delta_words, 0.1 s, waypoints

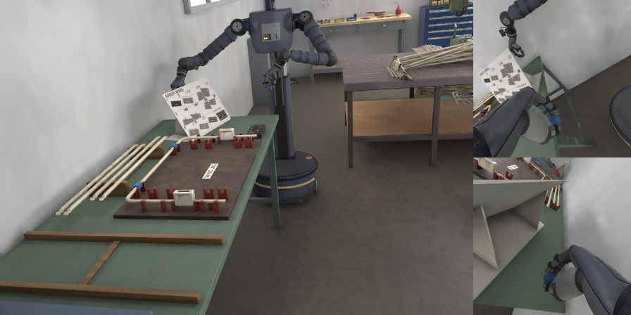R -415 607 2601, 0 100 0, -45 0 -89, 11, tips 15 32 124, 24 58 125, 7 59 125, -10 43 56, -22 42 51. L 147 609 2645, 0 100 0, 100 0 -8, 12, tips 15 -32 124, 23 -59 125, 6 -58 125, -10 -42 57, -22 -41 51. Base. Camera 1562, -4 37 93, 99 11 0

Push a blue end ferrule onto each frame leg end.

R left 1 down 2 near 1 tipaway 0 close 11t502511497i499493497m499496498r500499500l501499501 L left 1 down 1 near 2 tipaway 0 close 12t500493498i499504499m501503498r500500500l501500500 B487500506
